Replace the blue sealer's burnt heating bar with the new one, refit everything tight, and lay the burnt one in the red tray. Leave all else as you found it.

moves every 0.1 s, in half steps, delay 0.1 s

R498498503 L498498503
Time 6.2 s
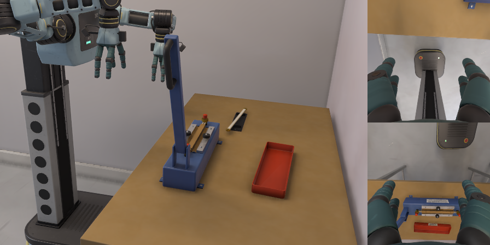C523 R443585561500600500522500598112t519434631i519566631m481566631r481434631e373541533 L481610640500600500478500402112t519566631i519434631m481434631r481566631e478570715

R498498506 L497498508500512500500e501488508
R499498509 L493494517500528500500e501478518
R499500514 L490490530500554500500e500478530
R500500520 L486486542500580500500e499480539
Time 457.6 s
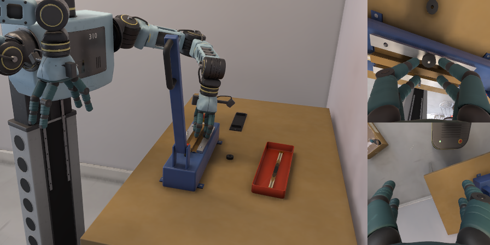C523 R432584463500600500557500582112t519434631i519566631m481566631r481434631e356526452 L518635556488599498516500401031t519524631i519476631m481476631r481523631e509576632

L509498484500362500500e496496512
L511498488498362499500
L514500491498362499500
L516500495497362500500
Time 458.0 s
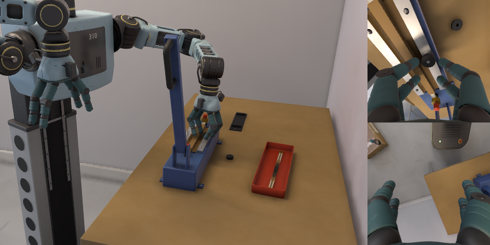C523 R432584463500600500557500582112t519434631i519566631m481566631r481434631e356526452 L520635553493599491578500438031t519524631i519476631m481476631r481523631e508576633

L517500497499362502500
L519498501499362502500
L518498506500362500500
L516500509500360500500
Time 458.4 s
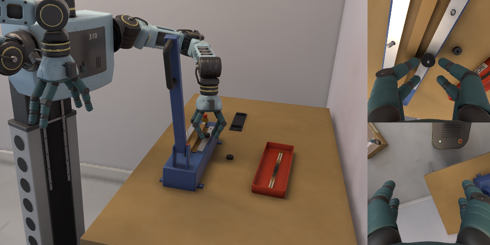C523 R432584463500600500557500582112t519434631i519566631m481566631r481434631e356526452 L524635553503599488596500527031t519524631i519476631m481476631r481523631e508577634

L513500512500360500500e503504492
L510504517500362500500e503504492
L507504518500370500500e504506488
L503504512500408500500
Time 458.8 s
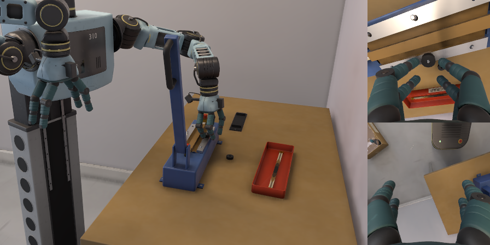C523 R432584463500600500557500582112t519434631i519566631m481566631r481434631e356526452 L527635555511599495544500590031t519524631i519476631m481476631r481523631e508578633

hold
hold
hold
hold
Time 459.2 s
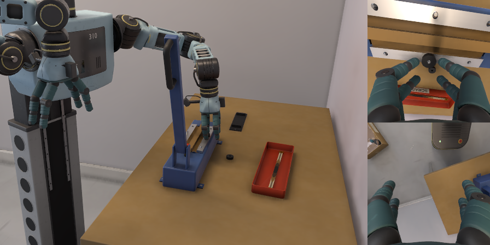C523 R432584463500600500557500582112t519434631i519566631m481566631r481434631e356526452 L527636556512599498515500599031t519524631i519476631m481476631r481523631e508579632

Lt500495500i500505500m500505500r500495500
L499500502
Lt500495500i500505500r500495500
Lt500495500i500505500m500505500r500495500
Lt500489496i500517494m500517494r500483494
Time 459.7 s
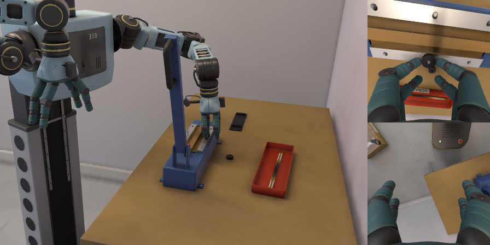C523 R432584463500600500557500582112t519434631i519566631m481566631r481434631e356526452 L527636556512599498515500599023t519519631i519480631m481481631r481518631e508579632

L497500500500506500500t500478490i500533482m500532483r500469483
L496500495500546500500t500475487i500538477m500532479r500468479
L493498490500592500500t500481490i500531483m500517489r500482489
L488498486498624499500t500484493i500527487m500512493r500487493
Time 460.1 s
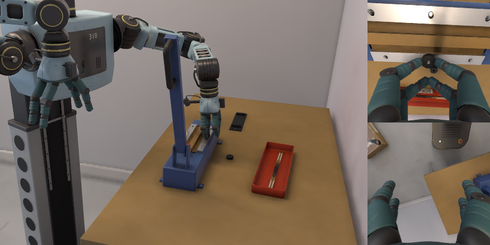C523 R432584463500600500557500582112t519434631i519566631m481566631r481434631e356526452 L527636555511599497530500595017t519516630i519482631m481495626r481505626e508578633

L485498487498636499500t500486494i500525488m500510494r500490494
L483498490500638500500t500487495i500524489m500510495r500490495
L480498493500638500500m500510495
L480498497500638500500
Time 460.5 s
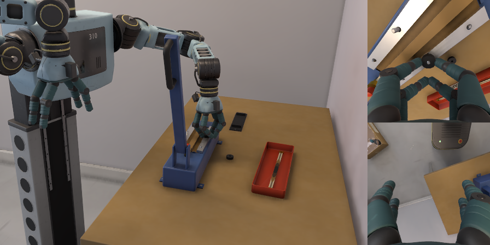C523 R432584463500600500557500582112t519434631i519566631m481566631r481434631e356526452 L525636553505599489590500544018t519516630i519482631m481494626r481505626e508578634

L479498502500640500500e504490498
L480498507500640500500
L480498510500640500500i500523489m500509495r500491495
L482498514500638500500
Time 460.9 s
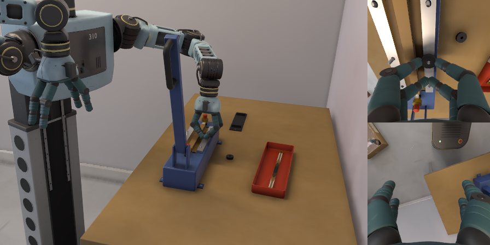C523 R432584463500600500557500582112t519434631i519566631m481566631r481434631e356526452 L521636552495599489592500462018t519517630i519482631m481494626r481505626e508576634

L485500517498638499500
L490500520498638499500
L493498522500640500500
L498498523501640498500
